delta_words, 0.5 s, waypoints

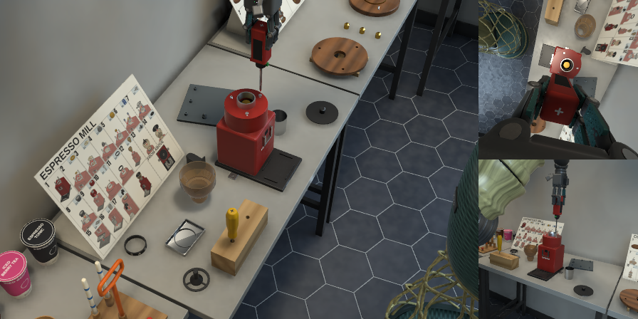R 53 1012 1296, 0 100 0, -88 0 47, 42. Base. Camera 1452, 0 75 66, 100 0 0

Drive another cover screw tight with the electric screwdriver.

R right 1 down 4 close 10 B500500500
